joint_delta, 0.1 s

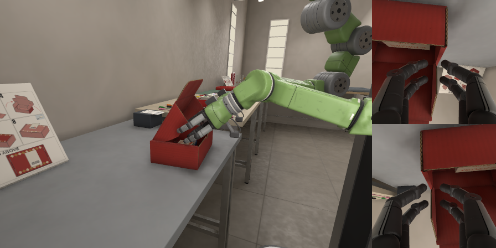R joints -28 -60 71 87 -15 -61 -31, 484 -101 114, 81 -3 -59, 8 100 5, 24, tips 19 -21 147, 18 19 146, -18 19 147, -18 -20 146. L joints -19 -50 53 100 -1 -61 -50, 495 115 114, 81 -3 -59, 1 100 -4, 24, tips 19 21 147, 18 -20 146, -18 -20 147, -18 20 146. Torso joints 693. Base. Camera 344 706 300, 24 -94 -25, -97 -25 2

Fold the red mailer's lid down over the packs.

R471457482598502432532507t499495500i500507500m500506500r500494500 L493437516568496469515507t500505500i500494500m500494500r500506500 T496 B500500500
